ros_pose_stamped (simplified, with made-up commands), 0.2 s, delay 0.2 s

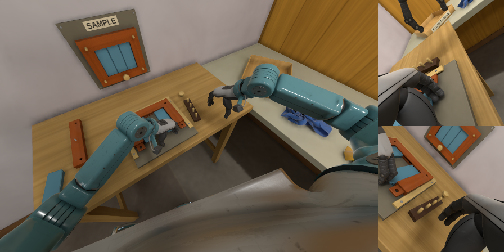R 442 -267 973, 1 0 -100, 94 35 1, 75, tips 15 2 124, 21 91 126, 4 92 125. L 426 -41 888, 0 0 -100, -56 83 0, 64, tips 15 -7 125, 21 -86 125, 4 -86 125. Base. Camera 119 -24 1403, 54 -19 -82, -33 -94 0
right_pose: {position: {x: 0.4424, y: -0.2669, z: 0.9733}, orientation: {x: 0.572, y: 0.820, z: 0.003, w: 0.002}}
right_gripper: {position: 0.0751}
right_thumb: {thumb_x: 0.0149, thumb_y: 0.0015, thumb_z: 0.1243}
right_index: {index_x: 0.0212, index_y: 0.0914, index_z: 0.1255}
right_middle: {middle_x: 0.0040, middle_y: 0.0919, middle_z: 0.1252}
left_pose: {position: {x: 0.4261, y: -0.0409, z: 0.8882}, orientation: {x: 0.293, y: -0.956, z: 0.001, w: 0.003}}
left_gripper: {position: 0.0642}
left_thumb: {thumb_x: 0.0151, thumb_y: -0.0070, thumb_z: 0.1245}
left_index: {index_x: 0.0207, index_y: -0.0862, index_z: 0.1254}
left_middle: {middle_x: 0.0039, middle_y: -0.0863, middle_z: 0.1254}
base: {forward: 0.0000, left: 0.0000, turn_left: 0.000}

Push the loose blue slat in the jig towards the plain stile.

right_gripper: {position: 0.0754}
right_thumb: {thumb_x: 0.0150, thumb_y: 0.0016, thumb_z: 0.1243}
right_index: {index_x: 0.0212, index_y: 0.0916, index_z: 0.1255}
right_middle: {middle_x: 0.0039, middle_y: 0.0926, middle_z: 0.1254}
left_pose: {position: {x: 0.4342, y: -0.0395, z: 0.8882}, orientation: {x: 0.301, y: -0.954, z: 0.004, w: -0.001}}
left_gripper: {position: 0.0647}
left_thumb: {thumb_x: 0.0151, thumb_y: -0.0072, thumb_z: 0.1245}
left_index: {index_x: 0.0206, index_y: -0.0870, index_z: 0.1254}
left_middle: {middle_x: 0.0038, middle_y: -0.0865, middle_z: 0.1254}
